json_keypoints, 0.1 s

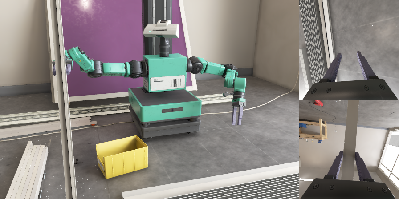R 587 -595 561, 100 -1 -6, 1 100 0, 38. L 457 295 177, 39 -26 -88, -91 0 -41, 50. Camera 1699 -517 791, -92 23 -31, 25 97 -2
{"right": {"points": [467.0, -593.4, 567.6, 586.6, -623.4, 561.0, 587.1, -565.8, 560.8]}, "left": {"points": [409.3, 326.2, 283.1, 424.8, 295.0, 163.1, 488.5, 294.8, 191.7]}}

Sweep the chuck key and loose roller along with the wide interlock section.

{"right": {"points": [448.0, -602.2, 573.9, 568.1, -625.1, 566.5, 567.4, -575.7, 566.5]}, "left": {"points": [409.0, 326.4, 283.2, 424.6, 295.0, 163.3, 488.3, 294.8, 191.9]}}
